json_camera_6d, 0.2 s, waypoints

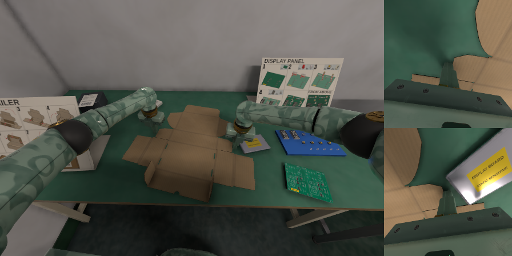R 200 83 658, 0 68 73, 97 17 -16, 0. L -187 16 721, 0 68 73, 97 18 -17, 0. Base. Camera 1348, 0 -68 -73
{"right": {"position": [0.200, 0.083, 0.658], "rotation": [0.235, -0.711, 0.663, 0.972, 0.171, -0.161], "gripper": 0.000}, "left": {"position": [-0.187, 0.016, 0.721], "rotation": [0.242, -0.708, 0.664, 0.970, 0.176, -0.167], "gripper": 0.000}, "base": [0.000, 0.000, 0.000]}

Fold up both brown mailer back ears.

{"right": {"position": [0.185, 0.066, 0.646], "rotation": [0.242, -0.706, 0.665, 0.963, 0.260, -0.075], "gripper": 0.000}, "left": {"position": [-0.177, 0.002, 0.706], "rotation": [0.247, -0.705, 0.665, 0.962, 0.100, -0.252], "gripper": 0.000}, "base": [0.000, 0.000, 0.001]}
